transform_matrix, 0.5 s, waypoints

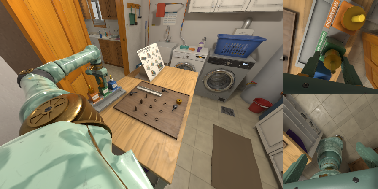R 432 -115 260, 0 0 -100, 0 -100 0, 110. L 225 699 122, -1 0 -100, -50 87 1, 48. Base. Head 55 39. Camera 128 70 491, 45 63 -63, 82 -57 0
right matrix: 1.000 0.001 0.001 0.432 0.001 -1.000 -0.001 -0.115 0.001 0.001 -1.000 0.260; gripper: 0.110
left matrix: -0.866 -0.500 -0.008 0.225 -0.500 0.866 0.004 0.699 0.005 0.007 -1.000 0.122; gripper: 0.048
base: 0.000 0.000 0.000
head: 0.959 0.683

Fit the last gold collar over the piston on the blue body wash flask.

left matrix: 0.031 -1.000 -0.006 0.223 -1.000 -0.031 0.006 0.699 -0.006 0.006 -1.000 0.123
